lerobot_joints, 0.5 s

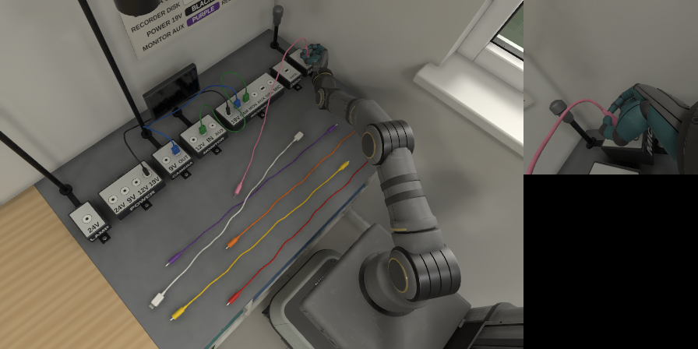R joints 33 70 3 60 8 -35 75, 689 -375 888, 99 1 -15, 2 -100 4, 1, tips 15 29 90, 15 47 92, 5 38 53. Torso joints 493. Base. Camera 213 326 1655, 29 -34 -90, -69 -72 5
{"j1.pos": 33.2, "j2.pos": 70.1, "j3.pos": 2.6, "j4.pos": 59.7, "j5.pos": 7.5, "j6.pos": -34.8, "j7.pos": 74.6, "grip.pos": 1, "thumb_x.pos": 15.2, "thumb_y.pos": 29.3, "thumb_z.pos": 89.9, "index_x.pos": 15.4, "index_y.pos": 47.1, "index_z.pos": 92.0, "middle_x.pos": 5.0, "middle_y.pos": 38.0, "middle_z.pos": 52.6, "t1.pos": 493.3, "forward.pos": 0.0, "left.pos": 0.0, "turn_left.pos": 0.0}

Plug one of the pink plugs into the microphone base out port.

{"j1.pos": 34.2, "j2.pos": 79.5, "j3.pos": 5.1, "j4.pos": 47.6, "j5.pos": 6.3, "j6.pos": -35.5, "j7.pos": 79.6, "grip.pos": 0, "thumb_x.pos": 18.2, "thumb_y.pos": 49.9, "thumb_z.pos": 75.1, "index_x.pos": 20.4, "index_y.pos": 26.1, "index_z.pos": 74.0, "middle_x.pos": 5.0, "middle_y.pos": 38.0, "middle_z.pos": 52.6, "t1.pos": 493.3, "forward.pos": 0.0, "left.pos": 0.1, "turn_left.pos": 0.0}
